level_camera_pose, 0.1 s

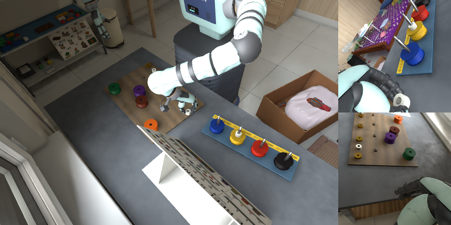R -363 599 1020, 30 89 33, 2 34 -94, 81, tips 13 -10 103, 18 89 104, 3 90 105. L 28 685 521, 0 100 1, -98 0 -18, 14, tips 12 -26 104, 20 -53 105, 5 -52 105. Base. Camera 1500, -6 80 60, 100 7 0
R409650505530589533502534406081t500500500i500500500m500500500 L507671380500600501402500482014t500500500i500500500m500500500 B500500500

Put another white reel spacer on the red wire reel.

L514669370500600500402500482000t501488496i499507498m500505498
